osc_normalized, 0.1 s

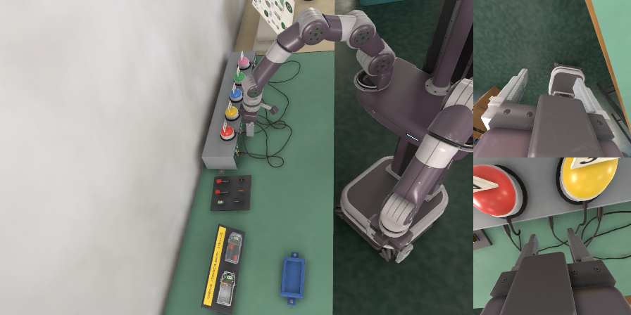R 502 -397 74, 13 -13 -98, -71 -71 0, 59. L 499 262 102, 0 0 -100, 0 -100 0, 94. Base. Camera 902 432 1097, -21 -58 -79, -80 56 -20

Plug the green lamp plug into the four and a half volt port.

[-0.062, 0.059, 0.086, 0.000, 0.000, 0.000, -0.27, 0.000, 0.000, 0.000, 0.000, 0.000, 0.000, -1.00, 0.000, 0.000, 0.000]
